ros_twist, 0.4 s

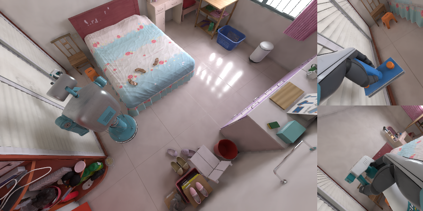R 668 -94 1102, 100 -1 0, -1 -100 9, 41, tips 15 12 125, 20 71 125, 4 65 125. L 439 128 581, 0 0 -100, -99 16 0, 21, tips 15 -26 124, 21 -63 125, 4 -62 125. Base. Camera -809 39 2123, 24 -33 -91, -86 -51 -4

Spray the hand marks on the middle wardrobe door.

right_twist: {linear: {x: 0.000, y: 0.000, z: 0.000}, angular: {x: 0.00, y: 0.00, z: 0.00}}
right_gripper: {position: 0.026}
right_thumb: {thumb_x: 0.000, thumb_y: 0.000, thumb_z: 0.000}
right_index: {index_x: 0.000, index_y: 0.000, index_z: 0.000}
right_middle: {middle_x: 0.000, middle_y: 0.000, middle_z: 0.000}
left_twist: {linear: {x: 0.000, y: 0.000, z: 0.000}, angular: {x: 0.00, y: 0.00, z: 0.00}}
left_gripper: {position: 0.006}
left_thumb: {thumb_x: 0.000, thumb_y: 0.000, thumb_z: 0.000}
left_index: {index_x: 0.000, index_y: 0.000, index_z: 0.000}
left_middle: {middle_x: 0.000, middle_y: 0.000, middle_z: 0.000}
cmd_vel: {linear: {x: 0.127, y: 0.042}, angular: {z: -0.073}}
